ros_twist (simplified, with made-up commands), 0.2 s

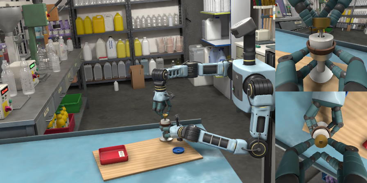R 534 44 158, 0 0 -100, 71 70 0, 24, tips 18 -20 131, 19 20 131, -19 6 127, -19 -8 127. L 517 64 75, 54 -82 -18, -84 -54 -1, 46, tips 19 31 130, 19 -31 131, -19 -16 131, -19 17 131. Base. Camera 582 1732 771, 4 -96 -27, -100 -2 -8

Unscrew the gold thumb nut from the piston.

right_twist: {linear: {x: 0.022, y: -0.053, z: 0.088}, angular: {x: 0.16, y: -0.12, z: -0.16}}
right_gripper: {position: 0.009}
right_thumb: {thumb_x: 0.000, thumb_y: 0.000, thumb_z: 0.000}
right_index: {index_x: 0.000, index_y: 0.000, index_z: 0.000}
right_middle: {middle_x: 0.000, middle_y: 0.000, middle_z: 0.000}
right_ring: {ring_x: 0.000, ring_y: 0.000, ring_z: 0.000}
left_twist: {linear: {x: 0.000, y: 0.000, z: 0.000}, angular: {x: 0.03, y: 0.02, z: 0.00}}
left_gripper: {position: 0.046}
left_thumb: {thumb_x: 0.000, thumb_y: 0.089, thumb_z: 0.023}
left_index: {index_x: -0.002, index_y: -0.132, index_z: 0.045}
left_middle: {middle_x: -0.003, middle_y: -0.111, middle_z: 0.048}
left_ring: {ring_x: -0.003, ring_y: 0.106, ring_z: 0.041}
cmd_vel: {linear: {x: 0.000, y: 0.000}, angular: {z: 0.00}}
